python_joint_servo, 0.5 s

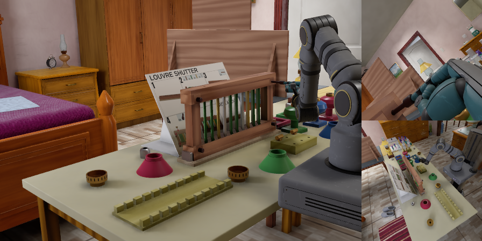R joints 35 47 -13 109 10 -79 87, 466 -409 209, 96 -24 12, -27 -93 26, 0, tips 17 37 68, 14 40 105, 5 36 62. Torso joints 520. Base. Camera -262 1007 479, 64 -72 -25, -75 -66 -3
arm.servo_j([0.605, 0.827, -0.223, 1.908, 0.171, -1.381, 1.525])
arm.gripper.move(0.000)
arm.move_thumb(0.017, 0.037, 0.068)
arm.move_index(0.014, 0.040, 0.105)
arm.move_middle(0.005, 0.036, 0.062)
torso.move(0.520)
base.move(0.000, 0.000, 0.000)

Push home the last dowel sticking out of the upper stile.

arm.servo_j([0.590, 0.846, -0.208, 1.856, 0.188, -1.347, 1.501])
arm.move_thumb(0.018, 0.037, 0.067)
arm.move_middle(0.005, 0.036, 0.063)
